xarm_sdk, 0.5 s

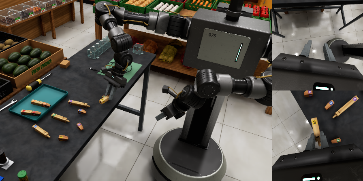R 438 -459 88, 41 -15 -90, -32 -95 1, 17. L 507 -159 140, -20 -53 -83, -93 36 0, 40. Camera 1297 1 843, -76 -28 -59, -39 92 7
right.set_servo_cartesian([437.8, -459.3, 87.9, 179.5, -25.9, -18.3])
right.set_gripper_position(131)
left.set_servo_cartesian([506.6, -159.2, 140.1, 179.9, -34.2, -110.8])
left.set_gripper_position(309)

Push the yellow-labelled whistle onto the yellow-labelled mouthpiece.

right.set_servo_cartesian([462.8, -338.0, 98.6, 180.0, -26.0, 36.2])
right.set_gripper_position(0)
left.set_servo_cartesian([502.3, -170.5, 124.6, 179.8, -35.0, -108.2])
